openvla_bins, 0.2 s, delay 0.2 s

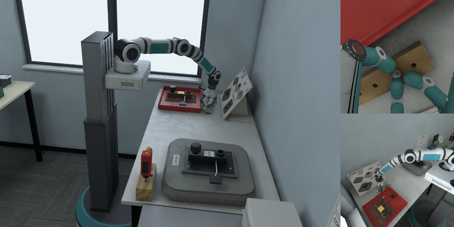R 277 -52 2187, -14 87 47, 99 15 1, 17, tips 0 -17 132, 113 -37 129, 10 13 132, -10 13 132, -111 -36 131. Base. Camera 948, 5 -89 -45

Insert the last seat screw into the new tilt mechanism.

128 128 128 128 128 128 12 128 131 127 128 128 128 127 126 128 129 126 128 128 128 128 128 128 128
